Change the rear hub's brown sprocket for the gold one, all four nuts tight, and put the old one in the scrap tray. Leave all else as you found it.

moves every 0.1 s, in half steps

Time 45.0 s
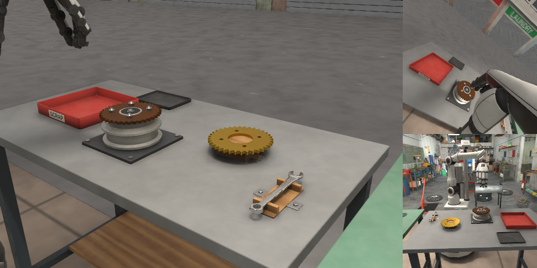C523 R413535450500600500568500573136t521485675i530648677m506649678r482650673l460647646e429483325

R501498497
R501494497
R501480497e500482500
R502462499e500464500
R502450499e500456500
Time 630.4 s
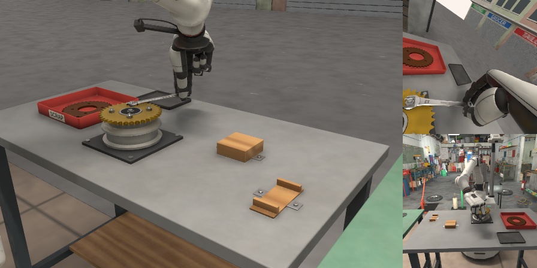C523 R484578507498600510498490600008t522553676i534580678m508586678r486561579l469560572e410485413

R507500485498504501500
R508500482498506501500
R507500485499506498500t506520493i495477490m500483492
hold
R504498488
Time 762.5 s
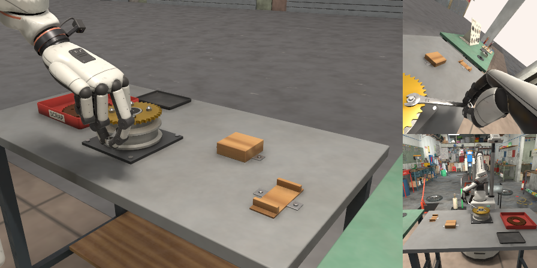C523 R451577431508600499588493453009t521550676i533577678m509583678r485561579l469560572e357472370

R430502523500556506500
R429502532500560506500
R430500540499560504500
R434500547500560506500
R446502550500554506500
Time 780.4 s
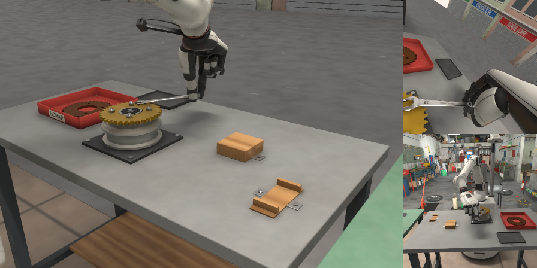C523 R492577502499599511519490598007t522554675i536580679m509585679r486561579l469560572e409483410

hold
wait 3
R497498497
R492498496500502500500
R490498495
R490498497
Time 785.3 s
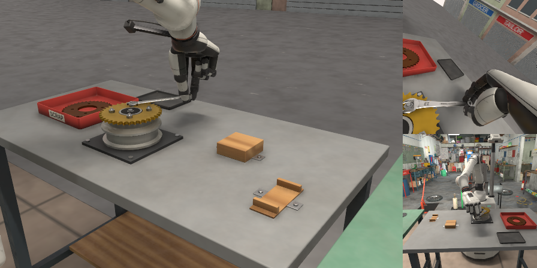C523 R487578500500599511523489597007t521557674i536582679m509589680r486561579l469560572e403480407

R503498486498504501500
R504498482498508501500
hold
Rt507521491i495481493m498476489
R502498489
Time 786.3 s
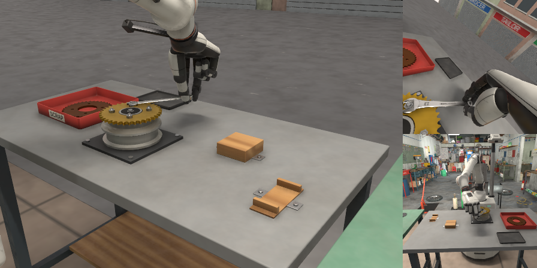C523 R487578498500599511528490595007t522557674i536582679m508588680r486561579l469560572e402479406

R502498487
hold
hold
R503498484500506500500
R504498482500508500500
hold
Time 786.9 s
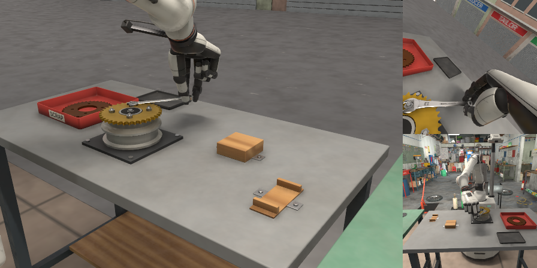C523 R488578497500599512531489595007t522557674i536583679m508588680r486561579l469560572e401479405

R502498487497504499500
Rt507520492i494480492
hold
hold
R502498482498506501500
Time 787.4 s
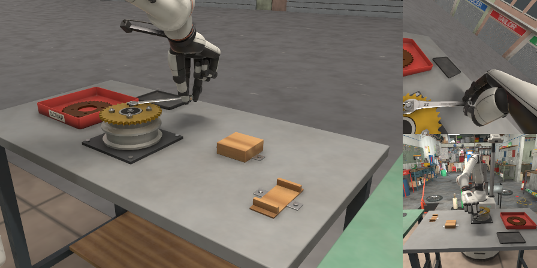C523 R488578497500599511532489594007t522557674i536583679m508588680r486561579l469560572e401478405

R503498478498508501500
R503500480497506499500t503521492i494480493m500479491
R504500482
hold
hold
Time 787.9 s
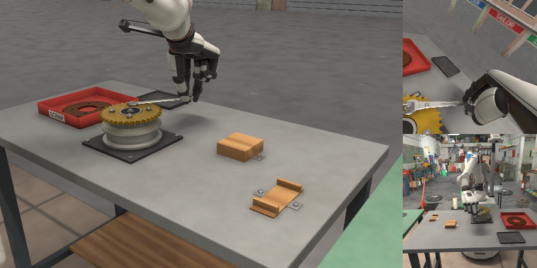C523 R487578496500599511534489593007t521560674i536585680m508591681r486561579l469560572e400478405

R504498494497494499500
R503498503499486498500
R501498508500484500500
R502498512500486500500t503521491i495480493
R502498510500492500500
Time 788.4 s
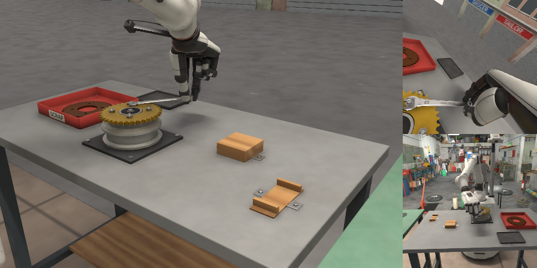C523 R487578498500599511523490597007t521556675i536581680m508587680r486561579l469560572e403480407

R505498507500496500500i495483494m500482492
R506498504
R510498503
R510496505t503521492i496485494m500485493
R512496504500500500500t503523491i496484494m500484493
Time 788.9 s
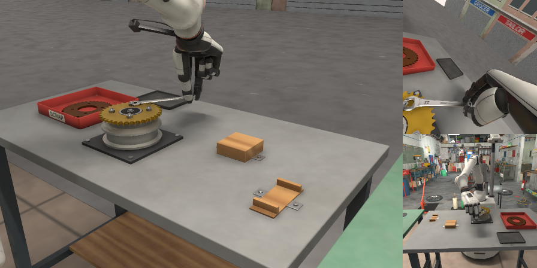C523 R489578500499599510522490597007t521555675i535581680m509587680r486561579l469560572e405481408

R513496506i497485494m500485493
R511494507t502518494i497488496m500488495
R505496502i497489496
Rt502518493
R499498498
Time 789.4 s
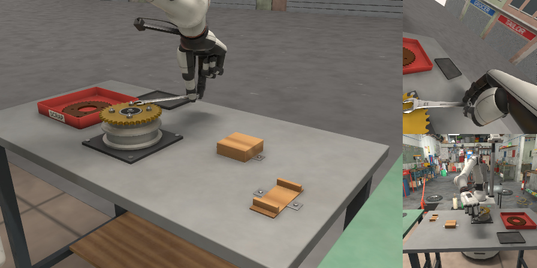C523 R491577501499599510522490597008t521555675i535581679m509587680r486561579l469560572e407483409

hold
hold
hold
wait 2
R497480499500502500500
R496462495500506500500
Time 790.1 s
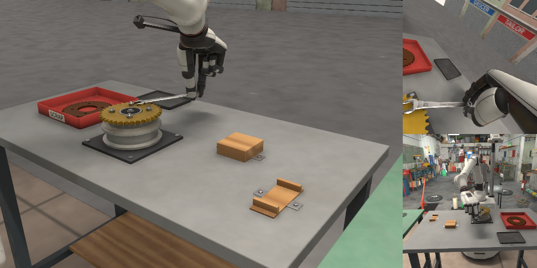C523 R491575502499599510523490597008t521555675i535581679m509587680r486561579l469560572e407482409

R496448482500514500500t502521492m499487494
R493446464500522500500t502519493i497490497m499488495
R492460443500536500500t503522491i497489496m499487494
R491484429500546500500t503525490i497487495m500486494
R493498428500548500500t503528488i496485494m500484493
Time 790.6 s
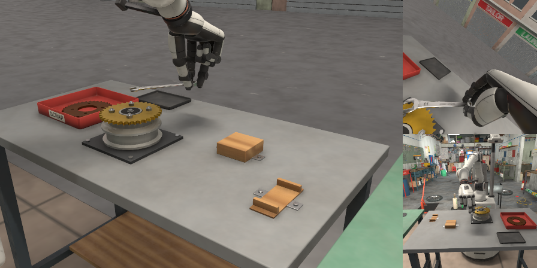C523 R490566488503599511552489585007t521555675i536581679m508587680r486561579l469560572e394475400

R493500434498544501500
R494500443498536501500t503527489i496486495
R494498449497532499500t503525490
R496498455496530499500
R496498459496526499500t503527489
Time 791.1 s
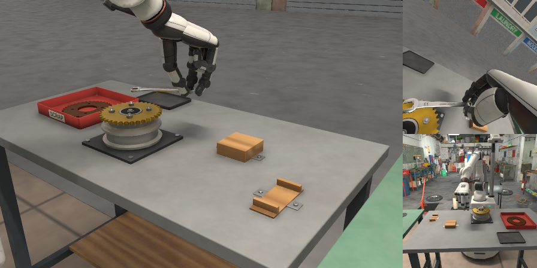C523 R489566474506599510577489563007t521555675i536581679m508587680r486561579l469560572e381471393

R496500461498524501500
R496500461498524501500
R497500463497524499500
R495498463497524499500
R495498463496524501500
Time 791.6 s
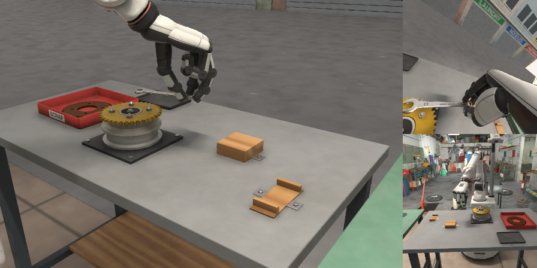C523 R488566464508599509589489544007t521556675i536581679m508587680r486561579l469560572e374470389

R497498463496524501500
R496502461498526501500
R497500456498528501500
R496500453498530501500
R495502451498534501500
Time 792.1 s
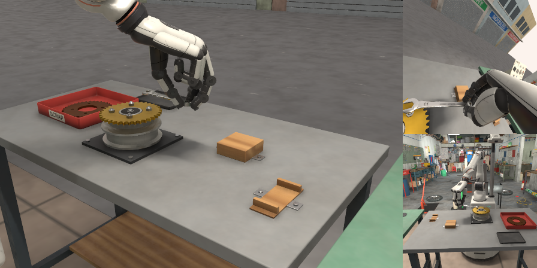C523 R487566454509599507597490522007t521556675i536581679m508587680r486561579l469560572e369470385

R497512450496534501500
R499524456496528499500
R499536473497516499500
R498542490498506501500
R498538494t503527488m500485494
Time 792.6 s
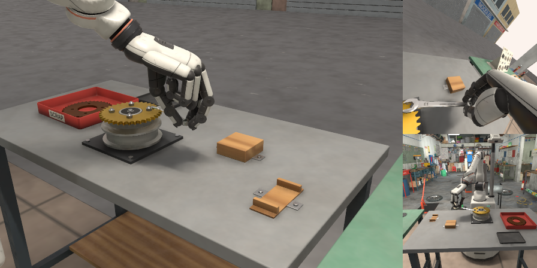C523 R487575445509599505600490502007t521556675i536581679m508587680r486561579l469560572e369470385

R496526495
R496512495
hold
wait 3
R500498500
R502498499
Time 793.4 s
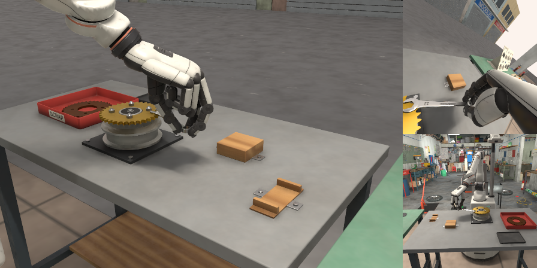C523 R486577444510599504600490502007t521557674i536582679m508588681r486561579l469560572e370470386

hold
hold
hold
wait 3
R502500506500494500500
R506500511500486500500
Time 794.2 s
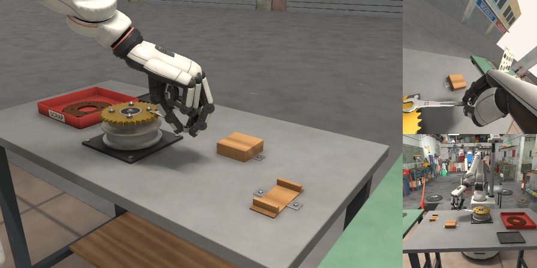C523 R487577445509599504599490506007t521557674i536582679m508588681r486561579l469560572e370470386

hold
hold
R500498500
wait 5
R496498501500498500500
R495498504i496486495
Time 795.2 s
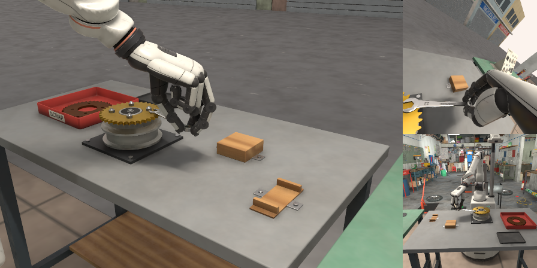C523 R488577446509599504599490509007t521557674i536582679m508588681r486561579l469560572e371470387

R494498506
R496500506
R498500505500502500500
R500498506
R505498509502498499500
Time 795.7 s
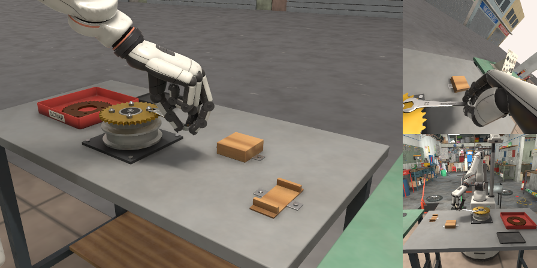C523 R487577448509599504599490508007t521557674i536582679m508588681r486561579l469560572e371470387

R512498510502492499500
R515500512500486500500
R516498514500482500500
R516498515502482499500t504527488i496487495
R515498518502482499500
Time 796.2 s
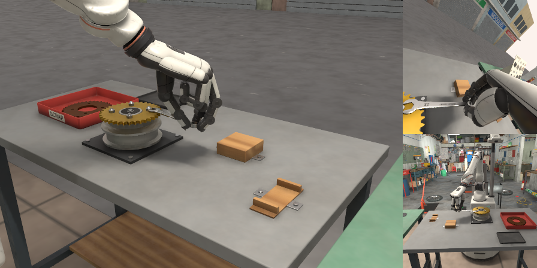C523 R491577451509599505597490521007t520557674i536582679m508588681r486561579l469560572e375470389

R512498517500482500500
R509498512502484499500
R503498508
R496498501502498499500
hold
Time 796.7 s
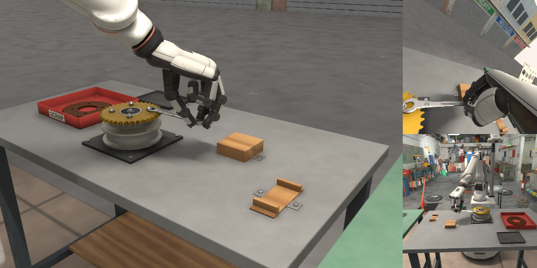C523 R493577454509599506594490532007t520557674i536583679m508589681r486561579l469560572e377470390

hold
hold
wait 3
R501498496
R504498492501502502500
R502498487501506502500
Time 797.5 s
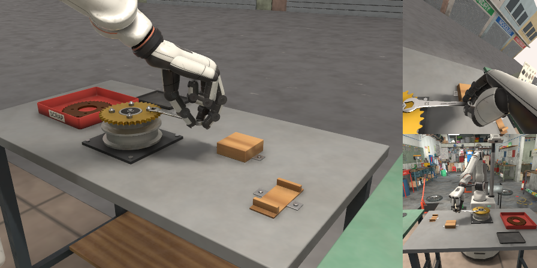C523 R493577454509599507594490531007t521557674i536583679m508589681r486561579l469560572e377470390

R495500481500512500500
R487498477500518500500
R481498477500522500500
R476498475498522501500
R473498473498520501500
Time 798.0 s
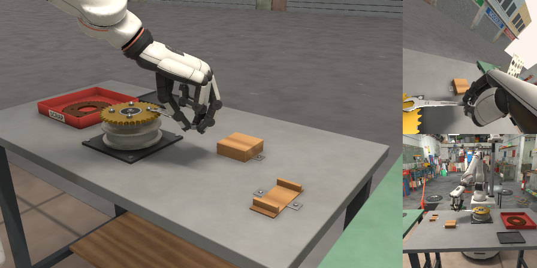C523 R490577448509599505598490515007t521558674i536583679m508589681r486561579l469560572e372470388

R483498483500514500500
R494500494
R499500498498500501500
hold
hold
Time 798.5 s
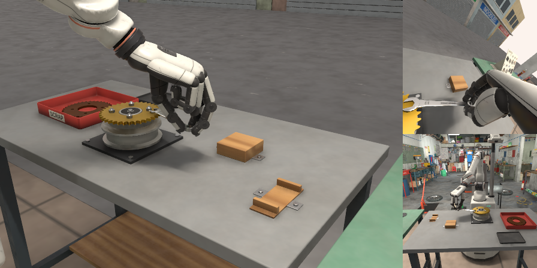C523 R488577445510599504599490509007t521558674i536583679m508589681r486561579l469560572e370470386

hold
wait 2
R499484504
R502468506500502500500
R510450492500510500500
R518448472501522502500
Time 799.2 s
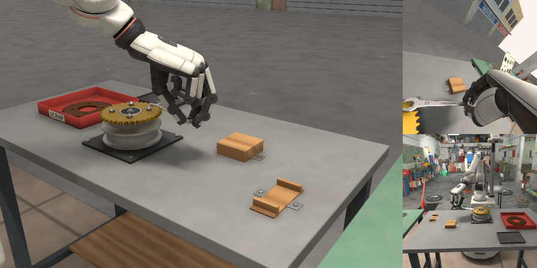C523 R489571445510599504599490506007t521558674i536583679m508589681r486561579l469560572e369470386

R533460450501538502500
R546482432500552500500
R553494423500560500500
R552498421498560501500
R552498421497560499500
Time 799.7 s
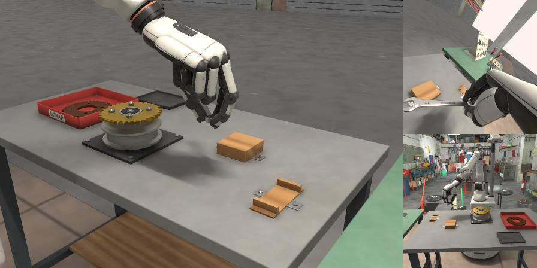C523 R501566427510600501591491460007t521558674i536583679m508589681r486561579l469560572e376470389

R553498423497560499500
R552498421497560499500
R552500421498560501500
R552508421498560501500
R549522425496556499500
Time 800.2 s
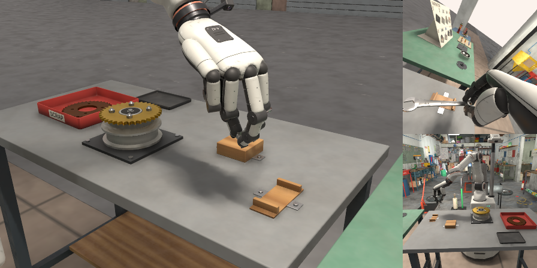C523 R514565408508600497560492420007t521558674i536583679m508589681r486561579l469560572e395475396

R537554444496542499500
R523580464497528499500
R510592481
R502586493497504499500
R497568499
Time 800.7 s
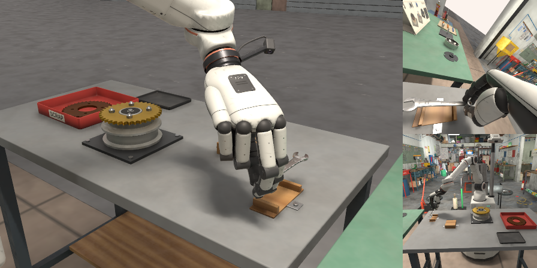C523 R521586397506600493535491407007t521558674i536583679m508589681r486561579l469560572e412482400

R497552499
R497532499i497487496m499482493
R497524499
R498510501
hold
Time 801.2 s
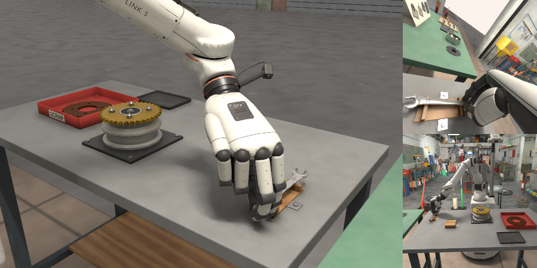C523 R521595397507599492535491407006t521559673i536583680m507589681r486561579l469560572e415485401

R497500499
hold
hold
hold
hold
hold
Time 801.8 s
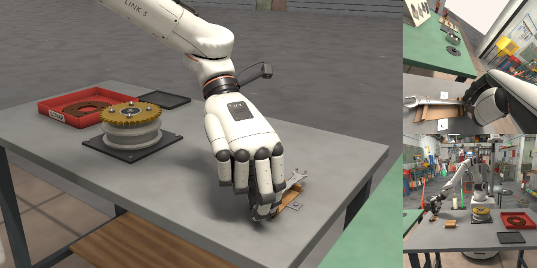C523 R521595397507599493535491407006t521559673i536584680m507589681r486561579l469560572e415485401

Rt502513495i498493498m500491496
Rt499500500i500499500m500499500
Rt500499500i500501500m500501500
Rt500499500i500502500m500501500
Rt500499500i500502500m500502500
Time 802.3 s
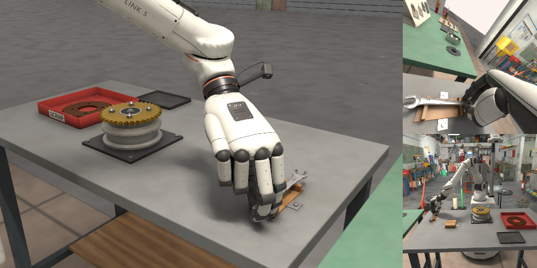C523 R521595397507599493535491407010t521556674i537585680m507591682r486561579l469560572e415485401

Rt500498500i500503500m500503500
Rt500488501i500508498m500506498r500498505l501498505
Rt501482502i498510498m501504497l500498504
Rt501487502i497506498m501501497r500497510l501497508
Rt502491503i498501500r500499506l500499505
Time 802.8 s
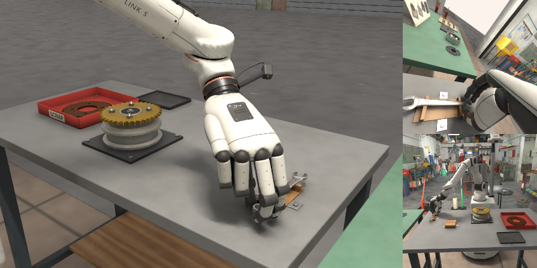C523 R521595397507600493535491407029t519545675i534595678m508595679r486558587l469556578e415485401

R500488500502494499500t502492502m501498499r500500505l501500505
R499472496503484501500t503491502r500500503l501500502
R498464490503474503500t503492502r500500503l501500502
R498470482504466505500t502497501l500500502
R496480482505466507500t500503500r500499502l500500502
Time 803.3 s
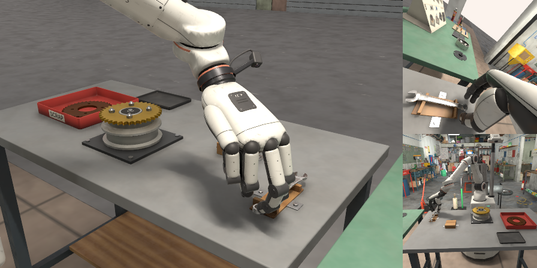C523 R521589395504600496555494416037t522535678i534594678m509594678r486558592l469557583e408480397

R497484486502470506500t499504499l500499502
R497490491501480502500r500499502l501499501
Rl501499501
Rt500501500
R498498501500500500500
hold
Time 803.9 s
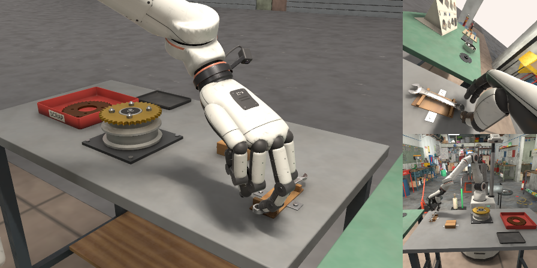C523 R520588393503600497565496424032t522540677i534594678m509594678r486557594l470555585e404478394

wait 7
R498498501
hold
hold
hold
R506510506500508500500
R513520512500516500500
R510524511500512500500
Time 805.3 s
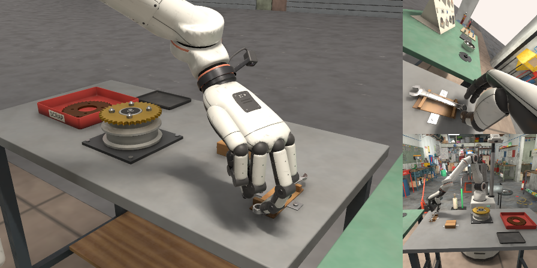C523 R522590395502600497560496420032t522540677i534594678m509594678r486557594l470555585e408480396

R506520504
R500514500
R497512499
R497508499
R499506498
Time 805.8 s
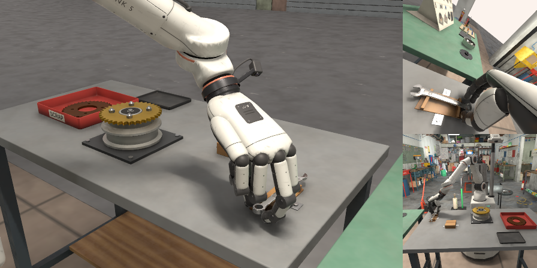C523 R523595395502600497558496419032t522540677i534594678m509594678r486557594l470555585e410481397

hold
hold
R498498501
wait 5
Rt500505500i499494500m500495500
hold
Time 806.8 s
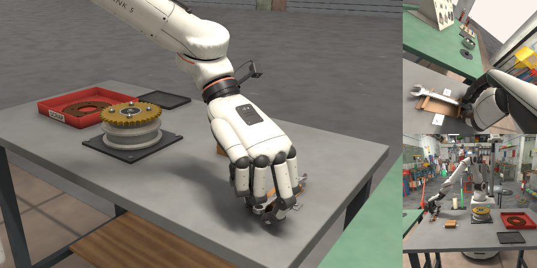C523 R523595395502600497558496419030t522541677i534592678m509593678r486557594l470555585e411481397

Rt500505500i500494500m500495500
R497496499500502500500t500504500i500494500m500495500
Rt500504500i500494500m500495500
Rt500504500i500493500m500495500
Rt499502500i500493500m500499500
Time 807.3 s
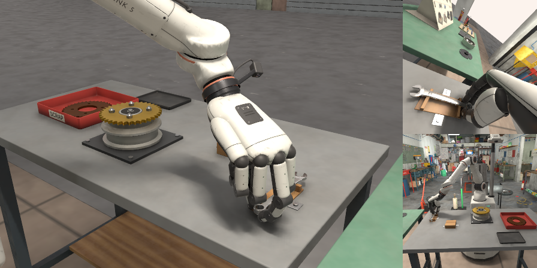C523 R523595395502600497558496418015t522547677i534582679m509585678r486557594l470555585e411481397

Rt499500500i500493500
Ri500493499
Rt501513496i499495497m500493497r500500498l500500498
Rt502523493i498492496m499489496r500500496l501500496
Rt502517495i498496497m499493497r500500496
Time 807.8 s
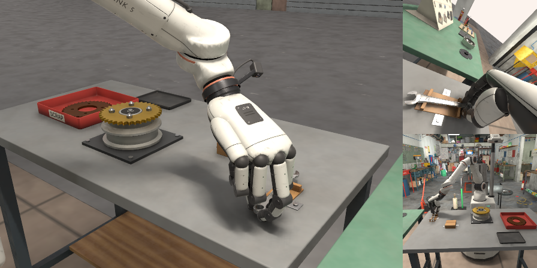C523 R523595395502600497558496418010t521549676i534577678m509584678r486557592l470555583e411481397

Rt503517495i498493498m499492497r500500496l501501496
Rt503519494i497491497m500490496r500500496l501501496
Rt503521493i497490496r500500496
Ri497489496m500489496r500501496l500501497
Rt503522492m499489495r500501496l500501497
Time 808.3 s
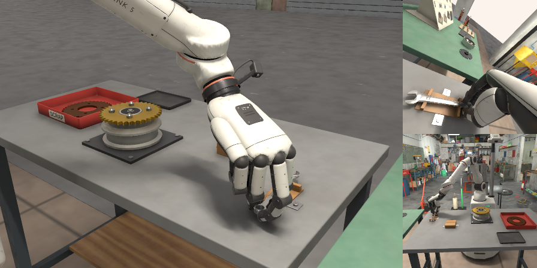C523 R523595395502600497558496418010t521550676i533578678m509584678r486557586l470557577e411481397

Ri498489496r500501496l500501497
Rt503523492i498488495m499488494r499501496l500501497
hold
Rt504523492r499502498l500501498
R498496501t504524491i497488495r500502498l500501499
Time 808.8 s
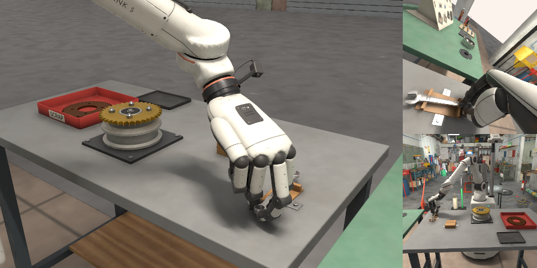C523 R523595395502600497558496418009t521550676i534577678m508584678r486559581l469558573e411481397

R498490501t504525491m500487494
R500480500i497487495r500502499
R499474498t504526491
R497468499t504527490
R497462499i496486494m499486494
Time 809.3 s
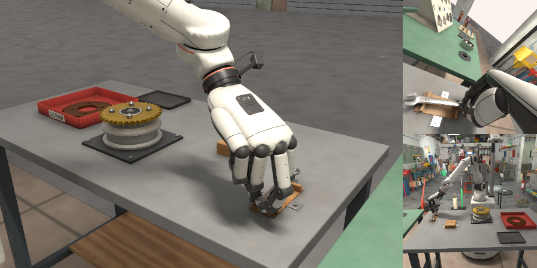C523 R523590395502600497558496418009t522550676i534577678m509584677r486561580l469559572e409480396

R498458501t504528490
R498464501
R498476501
hold
R499496498
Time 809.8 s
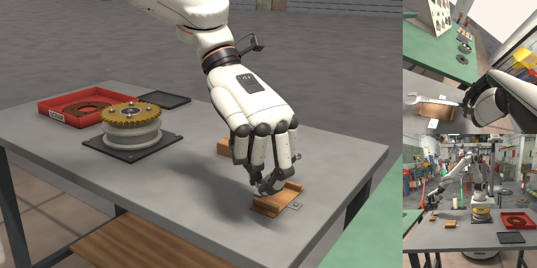C523 R523583395502600497558496418009t521550676i534577678m509583677r486561580l469559572e406479396

hold
hold
hold
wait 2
R498480501
R496458501502498499500
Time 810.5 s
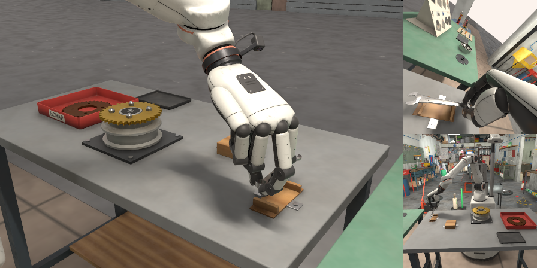C523 R523582395502600497558496418009t521550676i534577678m509583677r486561580l469559572e406479396

R494434506502496499500
R485426516500488500500
R466444546500470500500
R446474575500452500500
R437490591499442498500
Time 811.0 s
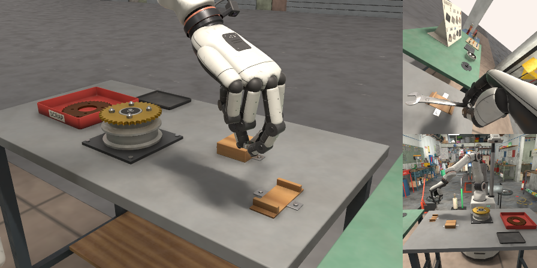C523 R516567405503600498574496433009t522550676i534578678m509583677r486561580l469559572e392474393

R434494594501438497500
R433496592502438499500
R435496592502440499500
R437498591504442501500
R437500591504440501500
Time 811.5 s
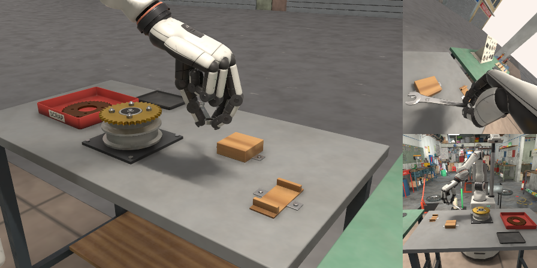C523 R499567430506600498599494484009t522550676i534578678m509583677r486561580l469559572e374470388

R441506583504444501500
R449518572504452501500
R469534543505470502500
R486544516505488502500
R496542499
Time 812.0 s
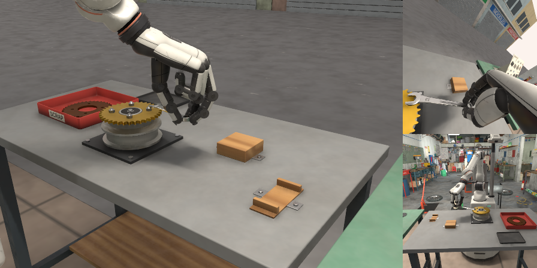C523 R488573445506600501598494519009t522550676i534578678m509583677r486561580l469559572e370470386

R496530495
R496516495
hold
hold
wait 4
R502500499
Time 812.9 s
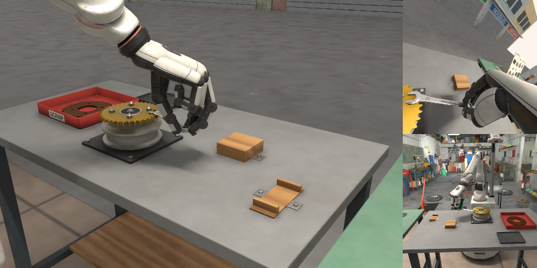C523 R488577445506600502598494519009t522550676i534578678m509583677r486561580l469559572e371470387

hold
hold
hold
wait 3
R494498502
R491498505500502500500
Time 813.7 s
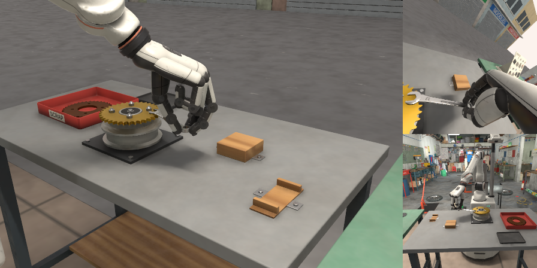C523 R488577445506600502598494519009t521550676i534578678m509583678r486561580l469559572e371470387

R492498507
R496498506
R498498505500502500500
R500500506
R507500508500498500500
